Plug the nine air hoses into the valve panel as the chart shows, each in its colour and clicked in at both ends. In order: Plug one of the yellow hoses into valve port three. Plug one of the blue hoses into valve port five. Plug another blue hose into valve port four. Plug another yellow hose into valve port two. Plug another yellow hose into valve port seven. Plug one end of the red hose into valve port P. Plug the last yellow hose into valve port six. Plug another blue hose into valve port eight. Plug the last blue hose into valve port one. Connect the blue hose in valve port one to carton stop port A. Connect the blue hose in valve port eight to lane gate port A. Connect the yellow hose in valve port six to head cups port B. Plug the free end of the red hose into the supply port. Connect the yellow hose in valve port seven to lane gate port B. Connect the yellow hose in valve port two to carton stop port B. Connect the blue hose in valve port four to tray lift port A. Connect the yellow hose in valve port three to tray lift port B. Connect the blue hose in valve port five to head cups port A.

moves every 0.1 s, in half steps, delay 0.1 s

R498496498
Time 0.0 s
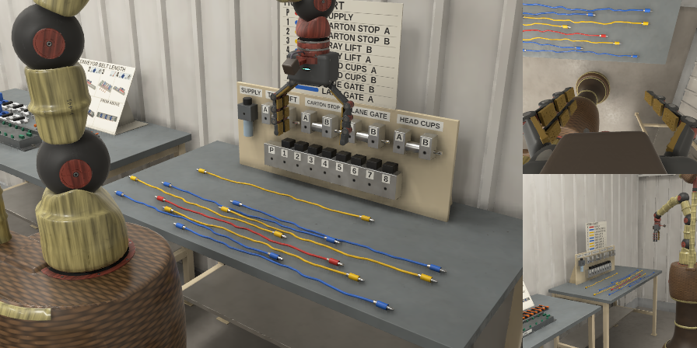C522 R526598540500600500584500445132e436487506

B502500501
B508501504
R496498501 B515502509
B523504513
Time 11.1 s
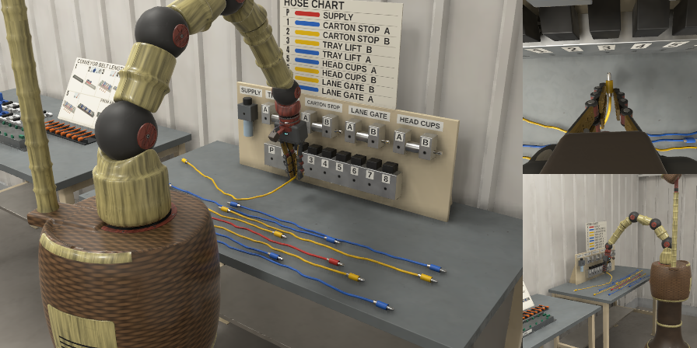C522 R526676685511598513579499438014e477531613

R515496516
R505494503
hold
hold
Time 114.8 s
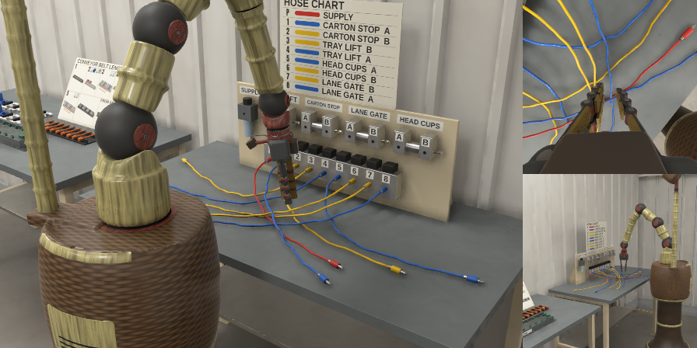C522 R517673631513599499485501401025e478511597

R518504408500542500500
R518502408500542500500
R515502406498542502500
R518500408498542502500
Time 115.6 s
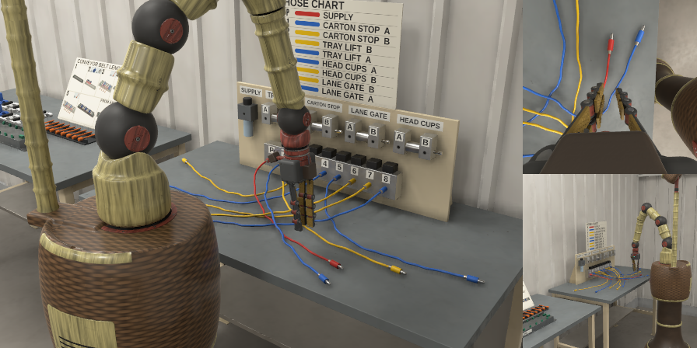C522 R525676595507600494432500426025e488509578

R516500408500542500500
R518502410500540500500
R518506410500534500500
R516512421500524500500
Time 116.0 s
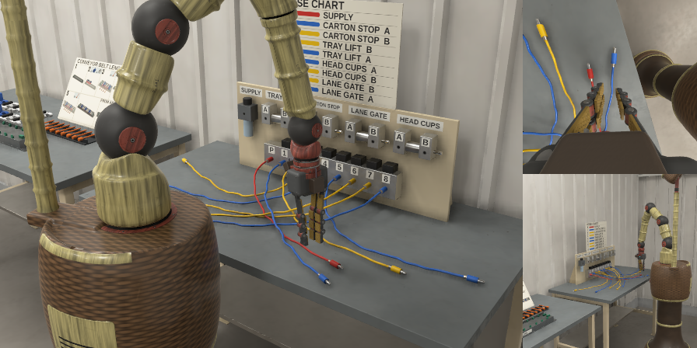C522 R529676577505600493414500448025e493509568

R511514442498512500500
R507512467
R502504488
hold
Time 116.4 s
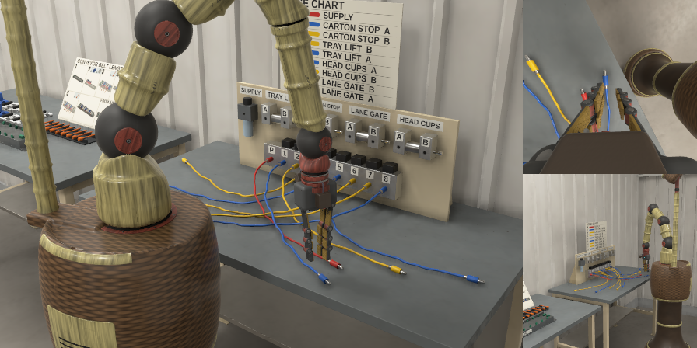C522 R532680564503600492409500458025e497512560

hold
hold
R498498498
hold
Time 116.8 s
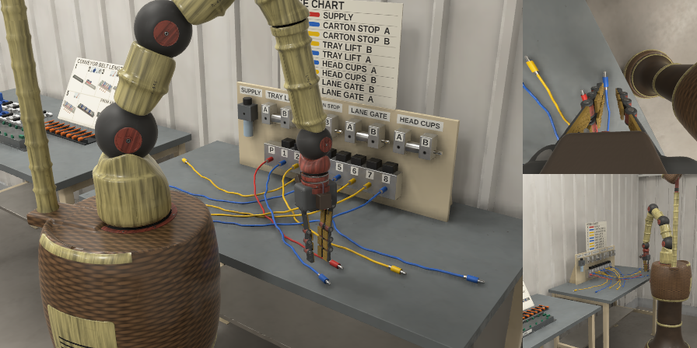C522 R532680564503600492409500458025e497512560

hold
hold
R496496499
hold
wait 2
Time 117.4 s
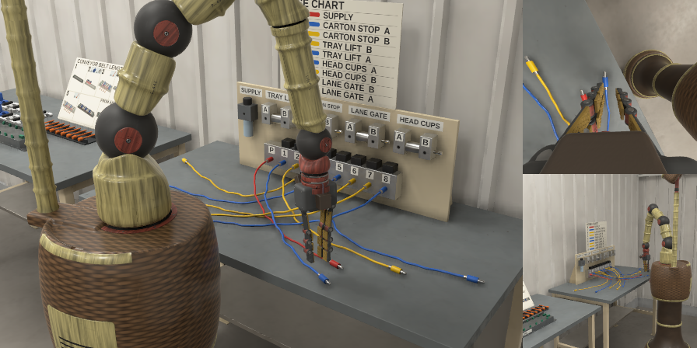C522 R532680564503600492409500458025e497512560

R502508502
R505520503
R507536505
R509544505502498500500
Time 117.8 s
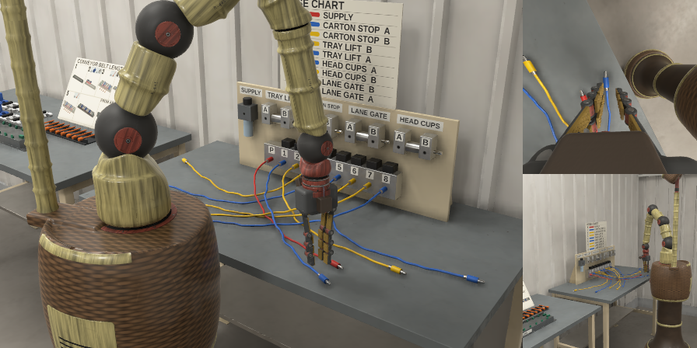C522 R533683565503600492409499458025e499514561

R504546501
R502540500500498498500
R498528498500498498500
R496518499
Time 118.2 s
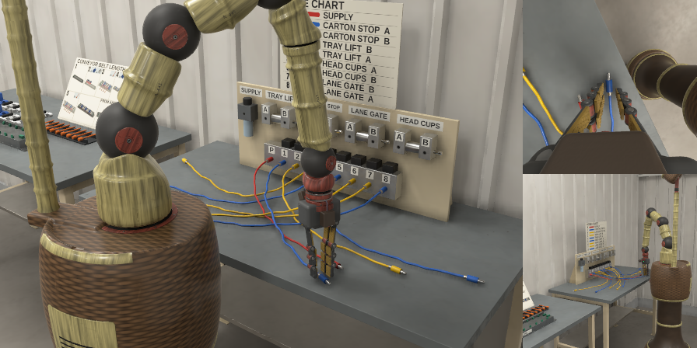C522 R534692565503600492410499457025e505522562

R498508498
hold
hold
R498502498498500500475
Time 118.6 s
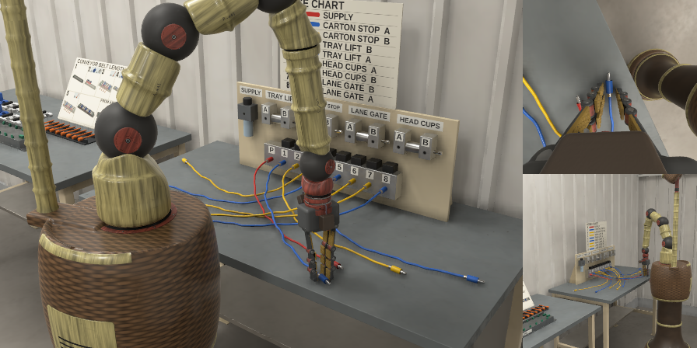C522 R534694565504600493410500456024e506524563

hold
R496502499
hold
hold
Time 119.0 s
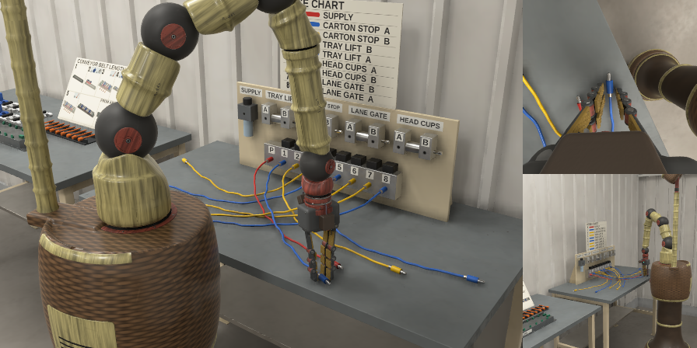C522 R534694565504600493410501456022e506524563

hold
hold
hold
hold
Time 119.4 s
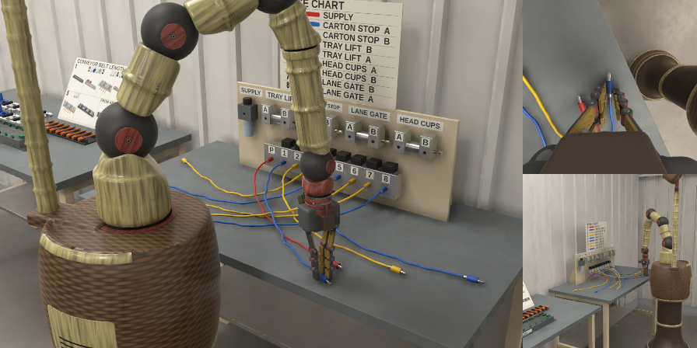C522 R535694565504600492410501456014e505524563

hold
R492490499
R490468502
R491446522500492500500
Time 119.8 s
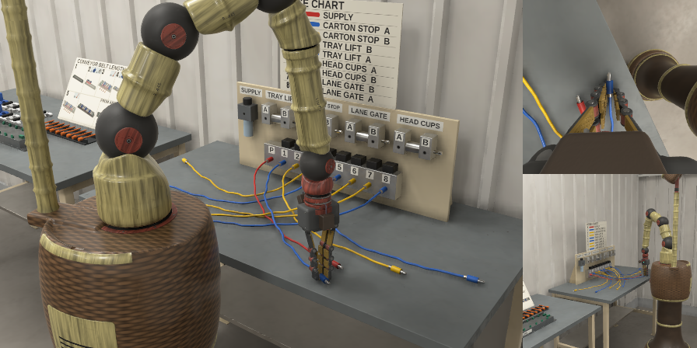C522 R534693565504600492410500456013e505524563

R487434549500480500500
R479442572500470500500
R476456581500462502500
R476466581500460502500
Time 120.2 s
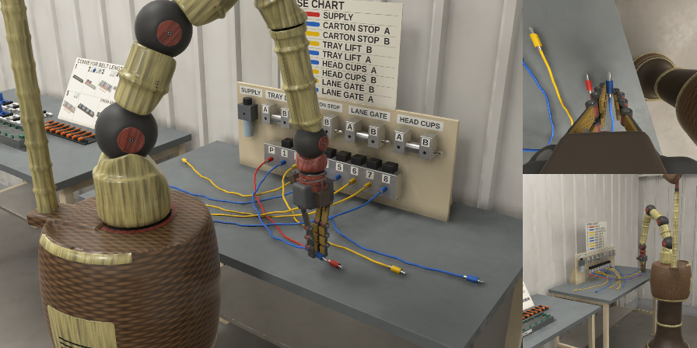C522 R531682576506600492417500444013e497515567

R478470580500458502500
R478470580502458500500
R476470581502458502500
R476468581502458502500
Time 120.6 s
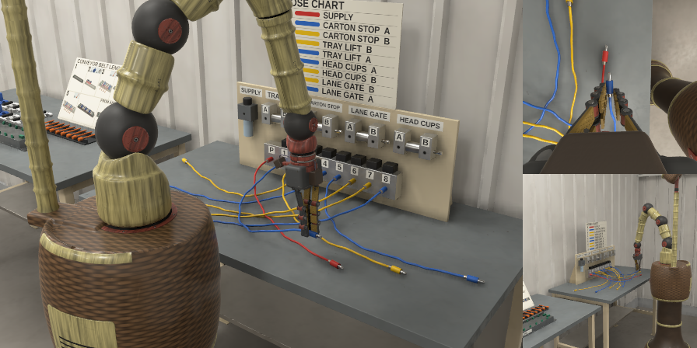C522 R527676592507600494437500422013e490510576

R476468581502458502500
R476468581502458500500
R478470580500458500500
R479468582500458500500
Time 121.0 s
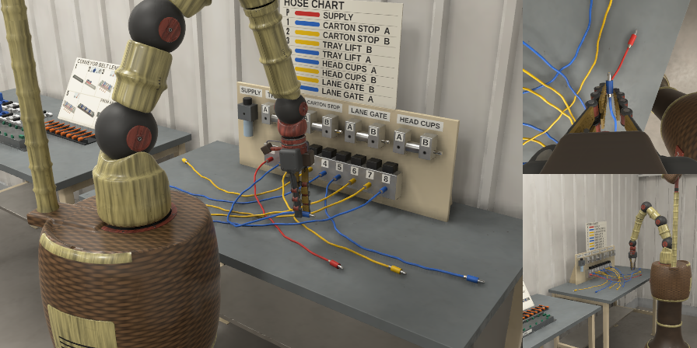C522 R523670608509600496462500408013e483507582

R479468582500458502500
R479468582502458502500
R478470580502460502500
R480470580502460500500
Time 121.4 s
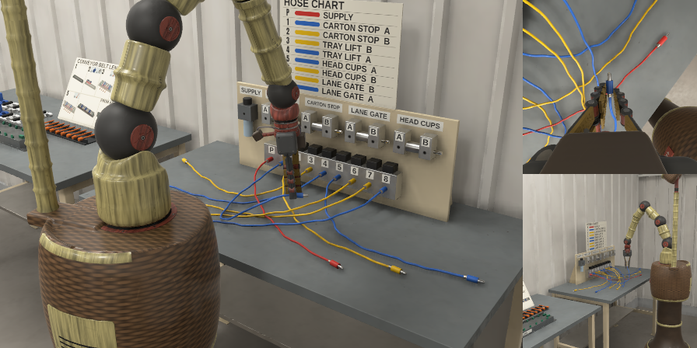C522 R519664625509600498490499400013e476505587

R480468580502458500500
R481468582500458500500
R483468582500458502500
R485468581502460502500
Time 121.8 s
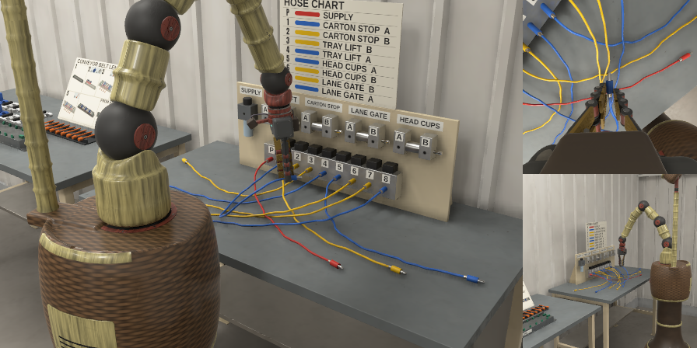C522 R515659642510600501519499402013e471505592

R487468581502460502500
R487468581502458500500
R491468580500458500500
R494468580502458500500
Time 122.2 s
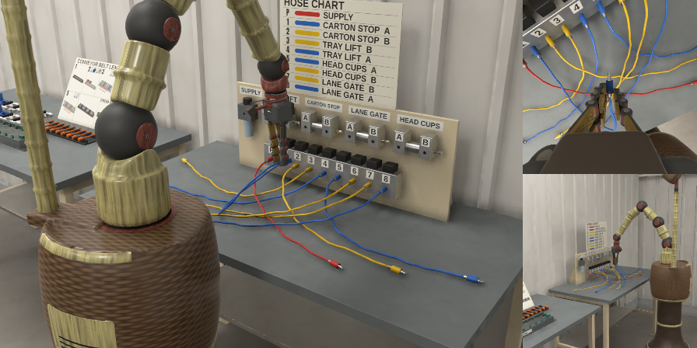C522 R513653658508600504546499411013e468505597

R501468581502460500500
R511468581502460500500
R521468582500460500500
R533468582502466500500
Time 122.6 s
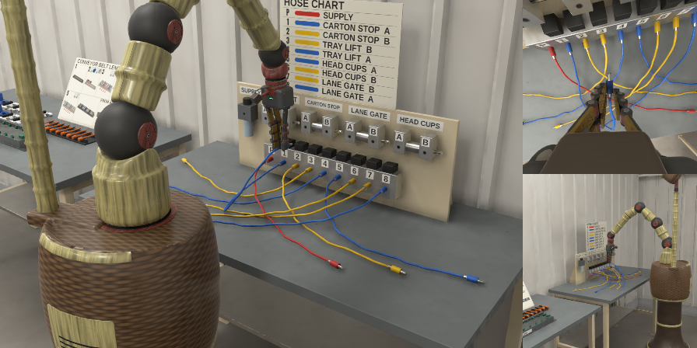C522 R514647675507600506569499428013e467508602

R545468580502476500500
R547476565502488500500
R540484546
R522494525
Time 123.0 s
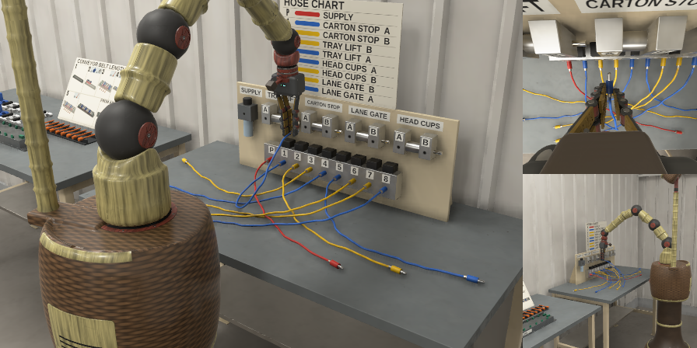C522 R522642690506600507579500439013e471515609

R509494509
R500494500
hold
hold
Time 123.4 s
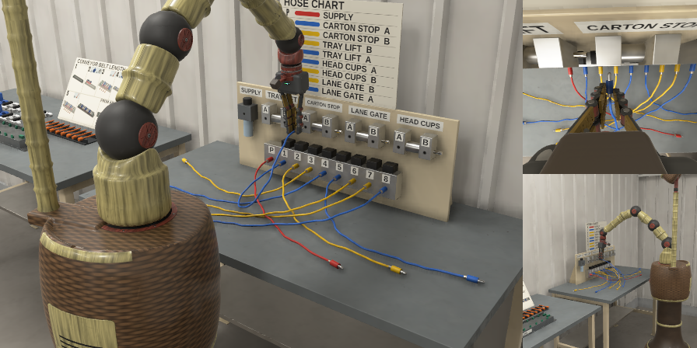C522 R524641693506600508579500439013e473517611

R505498503
R511498508502500500500
R514496512
R512496512
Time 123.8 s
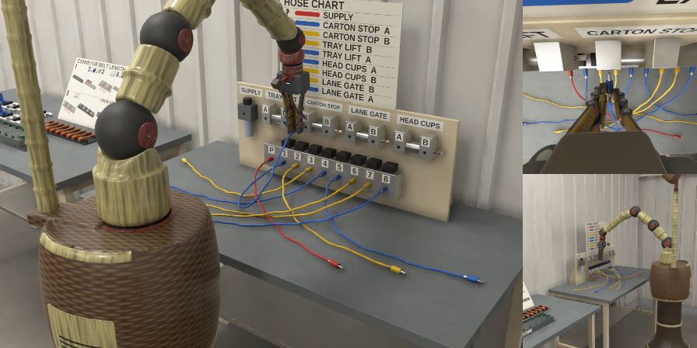C522 R526642694506599508579500439013e473518611

R510494513502500500500
R510494513
R515492516
R517490518
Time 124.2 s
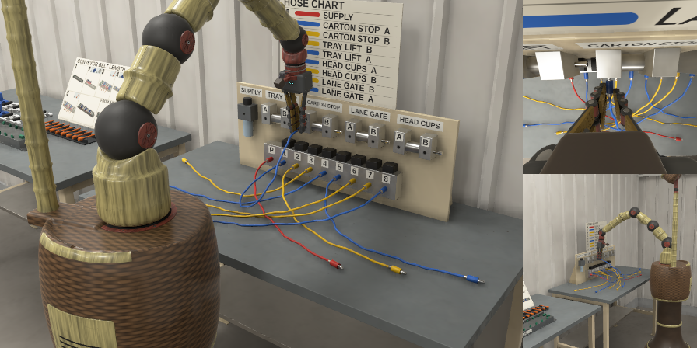C522 R527642696506600508579500439013e475520613

R515490516
R517490518
hold
hold
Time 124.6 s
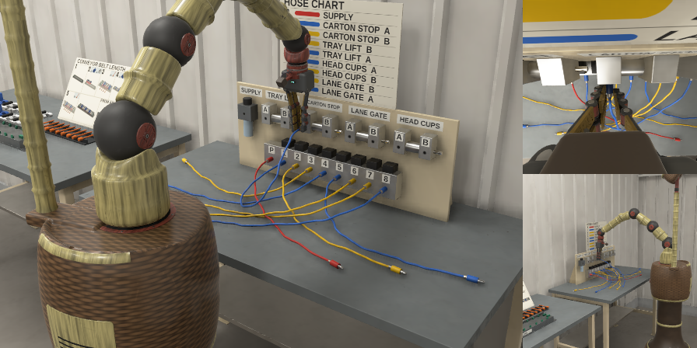C522 R529642698505600507579500439013e476523615

R504492501
R499494496
R497494494
hold
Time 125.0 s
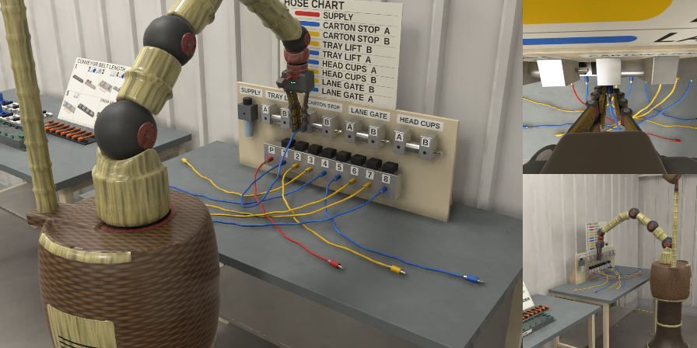C522 R529642698506599508579500439013e476522614

hold
R499494494500500500512
hold
hold
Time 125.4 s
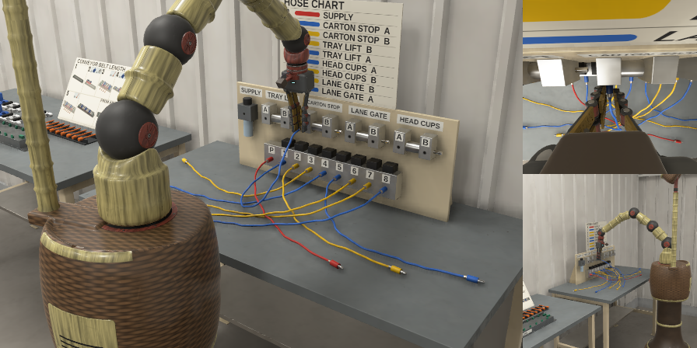C522 R529642698506599508579501439013e475521614

hold
hold
hold
R498496498
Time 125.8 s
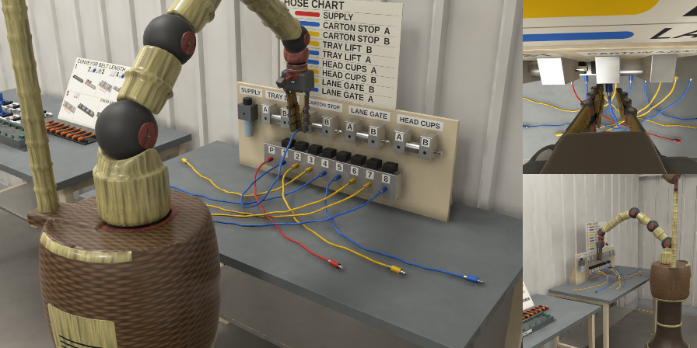C522 R529641697506599509579501439025e475521613

R490480487
R476464474
R452456451502494500500
R429466436500484500500
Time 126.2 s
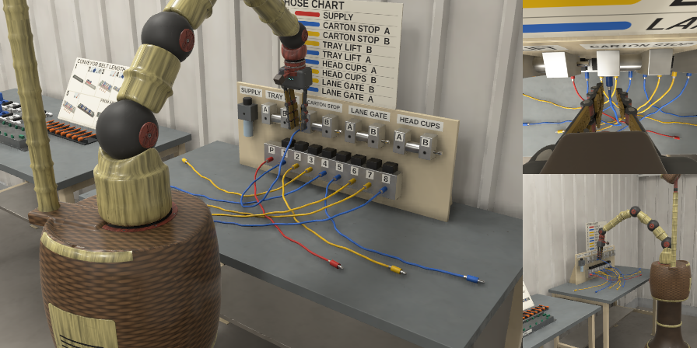C522 R526638695506599509579501439025e473518611

R422484440500472500500
R424498455498464500500
R430514465496460503500
R432518468498458502500
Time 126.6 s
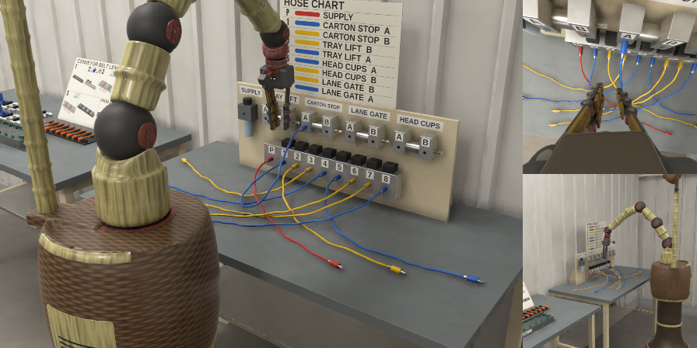C522 R511635684505599510590500456025e465507602

R430520467498458502500
R430520465500458500500
R430522469500458500500
R432528468498458500500
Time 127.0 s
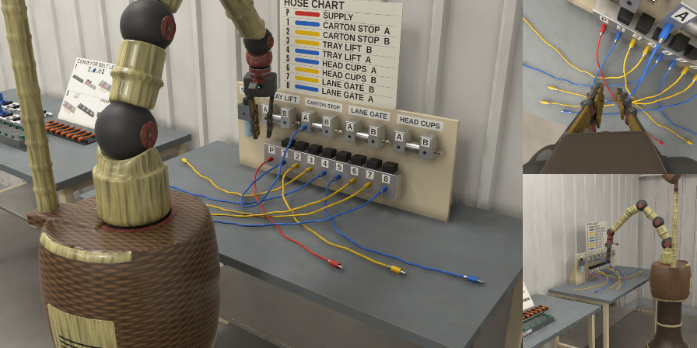C522 R497640678502599511599500484025e460503599

R435534472498458502500
R437536474498458502500
R437538472500458502500
R436536470500458500500
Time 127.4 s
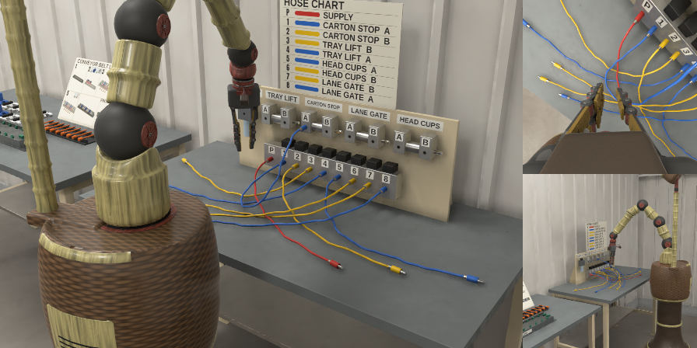C522 R484647672499600509599500513025e456503599

R436536470500458500500
R437536472500458500500
R439538471500460502500
R439540473498460502500
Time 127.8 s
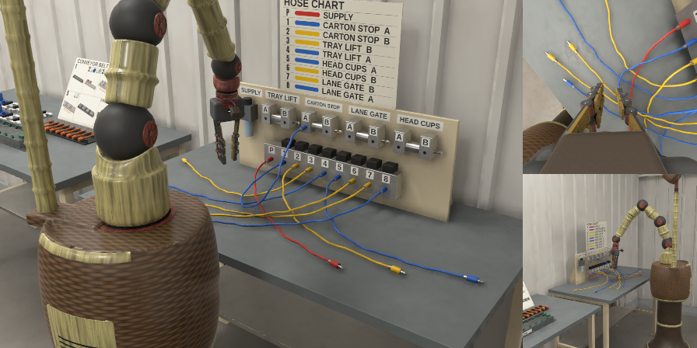C522 R471656667497600509591500541025e452503600

R439540471498458500500
R437540472500458500500
R439538471500458500500
R439538471500458502500
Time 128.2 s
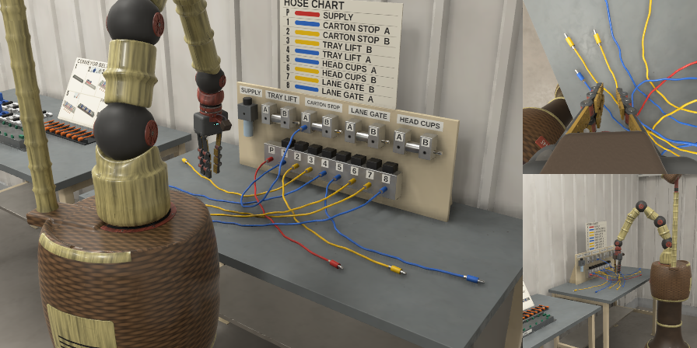C522 R458664662495600507576500565025e448506604

R439538473500458502500
R439538471500460502500
R439538471500462500500
R441540473500466500500
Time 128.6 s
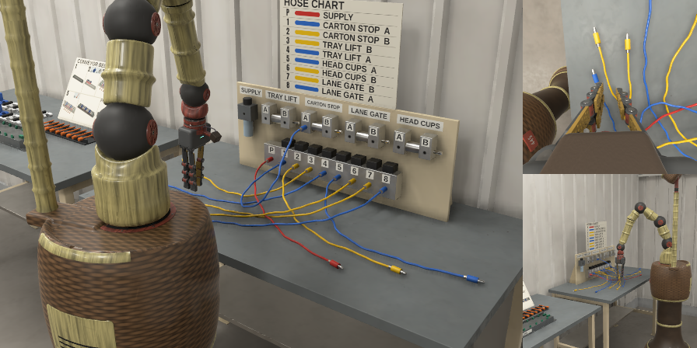C522 R446673657493600504554500584025e443509608

R452534477500478500500
R467526483
R484512490502498502500
R495502495
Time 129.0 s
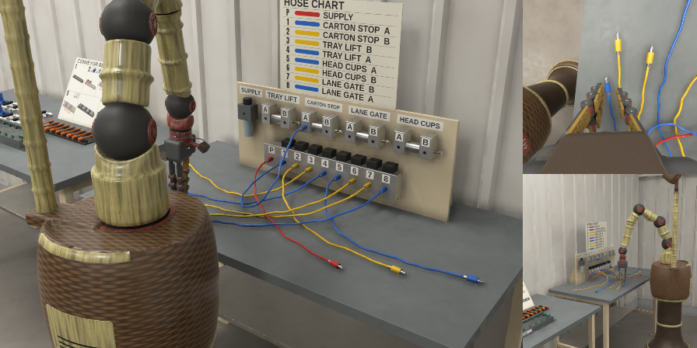C522 R437680653493600503542500591025e438513612

hold
hold
hold
hold
hold
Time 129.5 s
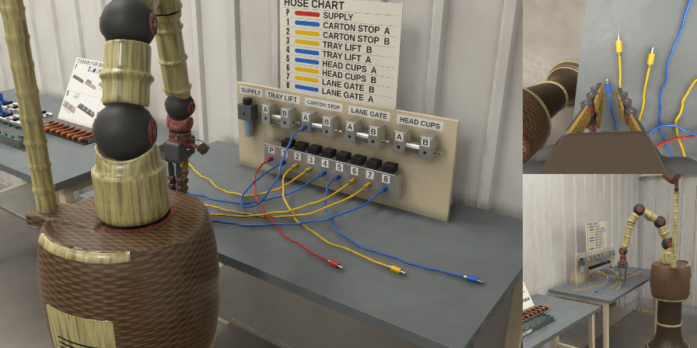C522 R437680653492600504542500591025e438513612

hold
R503496495
hold
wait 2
R507506495500498500500
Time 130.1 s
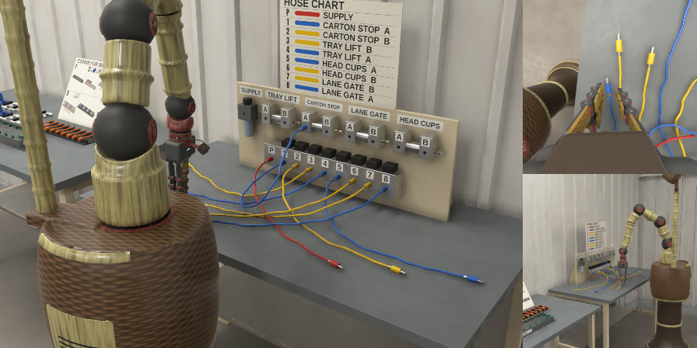C522 R437680653492600504542500591025e438513612

R515518490500496500500
R520534485500492500500
R521544482500490500500
R516548487500490500500
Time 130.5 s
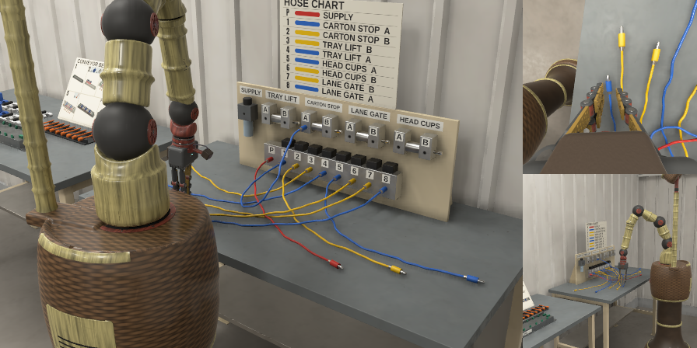C522 R440685651492600503539500592025e440516614

R507544491500492500500
R502532498
R499520496
R502508498
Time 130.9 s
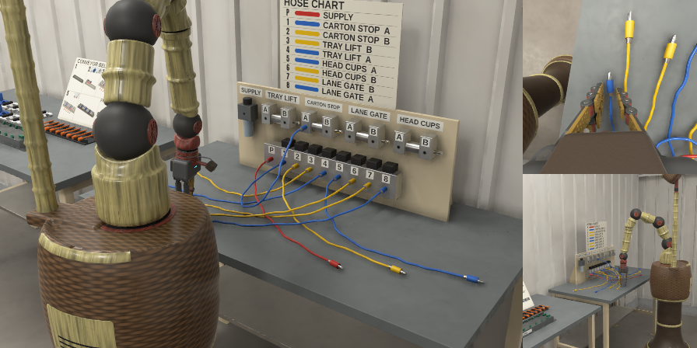C522 R441693650492600503535500594025e442524618

R501502496
R501502496500500500475
hold
hold
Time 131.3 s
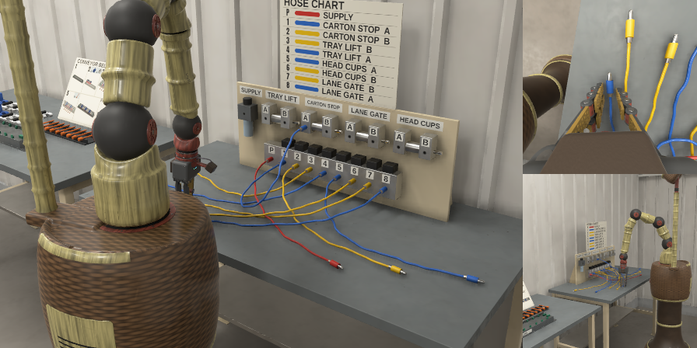C522 R441694650492600502535500594025e442525619

hold
R501502496502500502500
hold
R504500501
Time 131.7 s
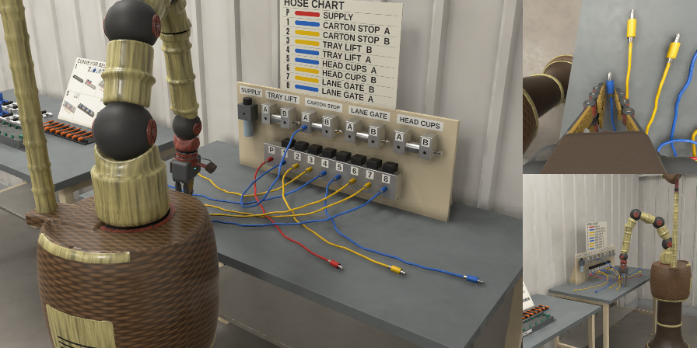C522 R441694649492600502535501594015e442525619

hold
hold
hold
R504488501
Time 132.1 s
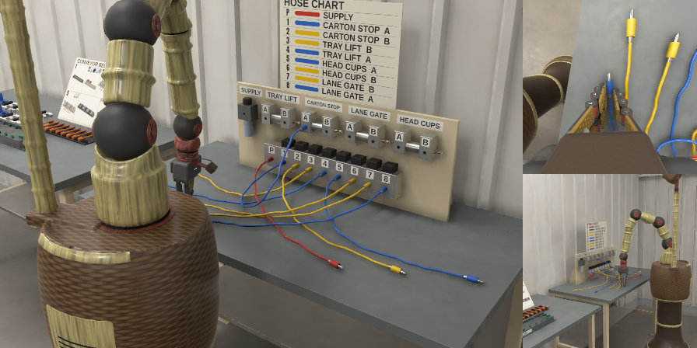C522 R441694650492600502535501594013e442525619

R508466501
R522444499500508500500
R546430495500520500500
R567432491500532500500
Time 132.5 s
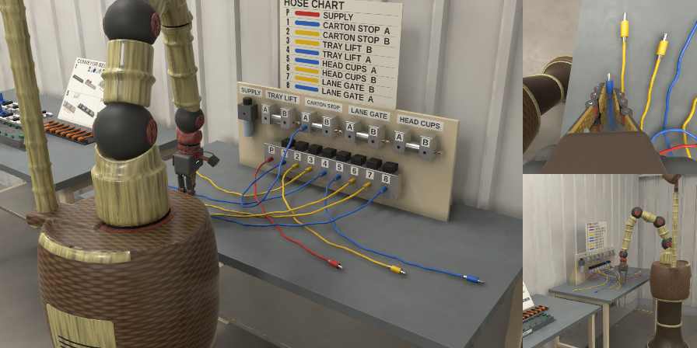C522 R444687650492600503538500593013e443520615

R580442491500538500500
R582452491498540500500
R580456495498542498500
R580456495500542498500
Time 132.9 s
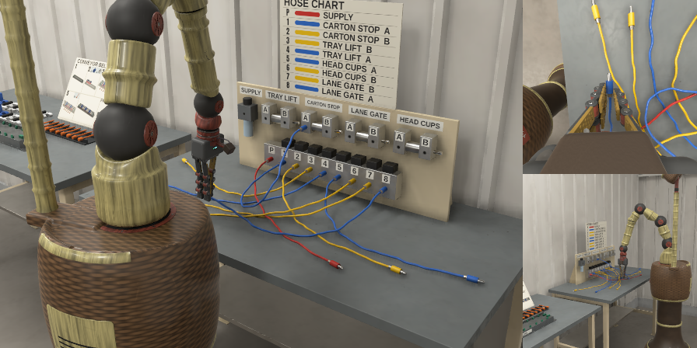C522 R459676649492600506560500580013e451512607

R580456495500542498500
R580454493500540500500
R580454493500540498500
R582454495500542498500
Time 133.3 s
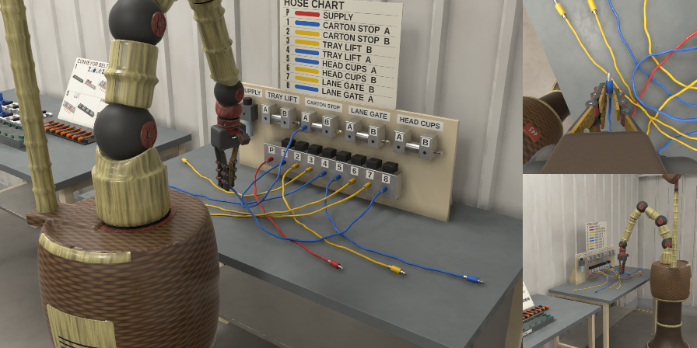C522 R475667649494600508580500560013e457507599

R580456495498542498500
R580456495498542500500
R580456495500540500500
R580454495500542498500
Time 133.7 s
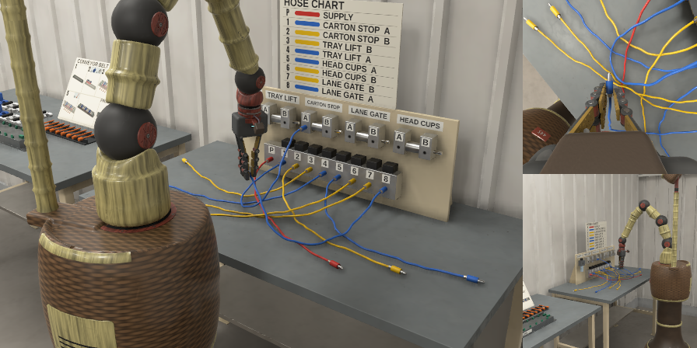C522 R491659648496600509594501534013e462503593

R580454495500542498500
R581456497500542498500
R581460499500540498500
R581462499500540498500
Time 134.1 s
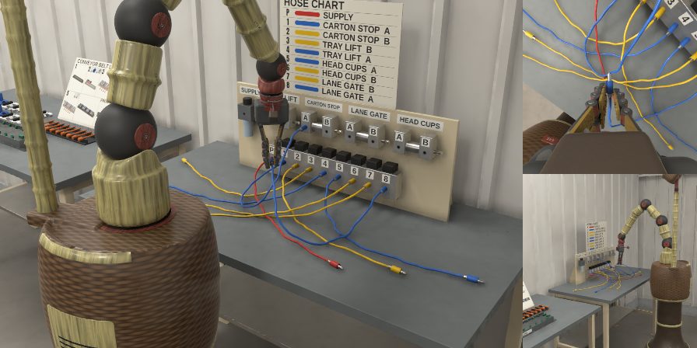C522 R507650648499600510600500506013e466501588

R581462499500542500500
R583460503500542500500
R582462505500540498500
R583470511500540498500
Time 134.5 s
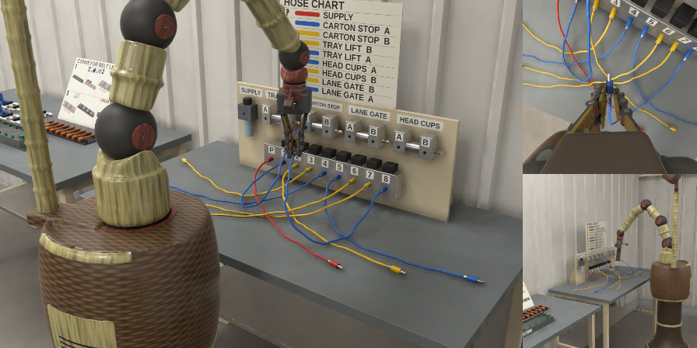C522 R524643648501600509597501477013e471502586

R583482515500542498500
R583496525500542498500
R583500537500540498500
R577502551500534498500
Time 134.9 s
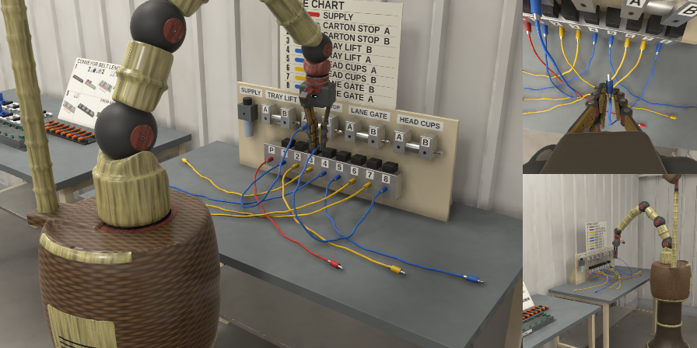C522 R541641653504600508587500450013e478506588

R569502564502522498500
R554500562502512498500
R536498547
R519496527
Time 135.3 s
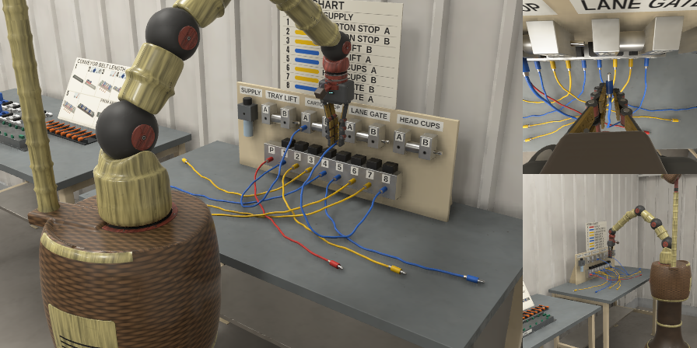C522 R555642665505600507579500438013e487516596

hold
hold
hold
hold
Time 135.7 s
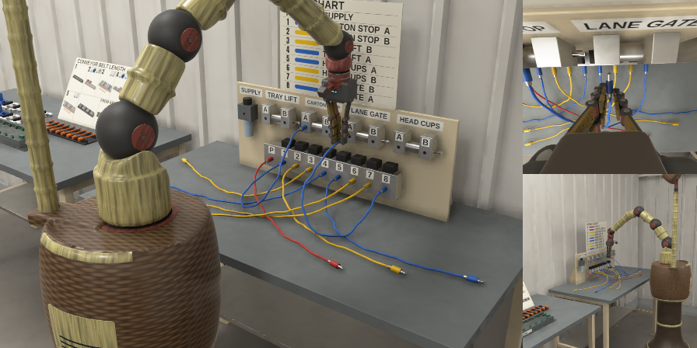C522 R556642667506600507579500438013e488518598

hold
hold
hold
R496494501
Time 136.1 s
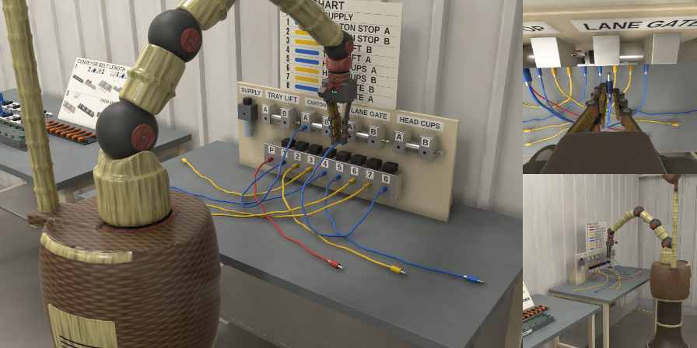C522 R557642667506600507579500439013e488518598

hold
R496496501
hold
hold
